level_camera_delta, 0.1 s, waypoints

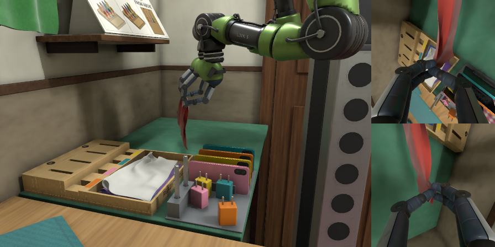R -3 156 1050, -57 82 -2, -82 -57 -4, 0, tips 0 -6 141, 12 5 146, -12 7 145. L 6 158 863, -57 82 -2, 82 57 4, 0, tips 0 -1 139, 12 -3 143, -12 -4 144. Base. Camera 350, 0 25 97, 100 1 0

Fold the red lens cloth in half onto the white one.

R492492462500505500500t500516492i500483491m500485493 L471492462499506501500t500488493i500512494m500514493 B500500501
